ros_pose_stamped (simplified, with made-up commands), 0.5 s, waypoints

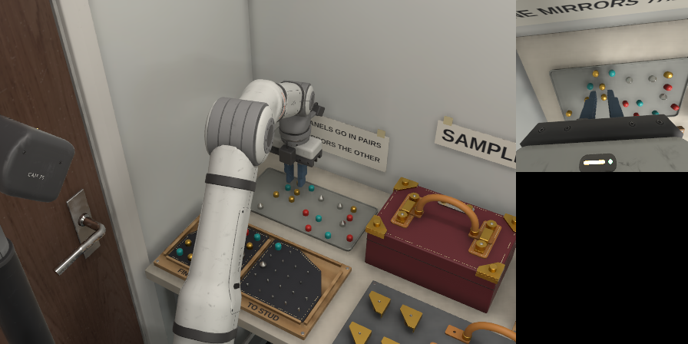R 650 141 853, 0 0 -100, -5 -100 0, 20. Camera -344 -394 1849, 64 41 -65, 50 -86 -5
pose: {position: {x: 0.6505, y: 0.1412, z: 0.8526}, orientation: {x: 1.000, y: -0.023, z: -0.002, w: 0.001}}
gripper: {position: 0.0197}

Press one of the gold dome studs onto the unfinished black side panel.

pose: {position: {x: 0.6822, y: 0.1496, z: 0.8361}, orientation: {x: 1.000, y: -0.023, z: 0.001, w: 0.000}}
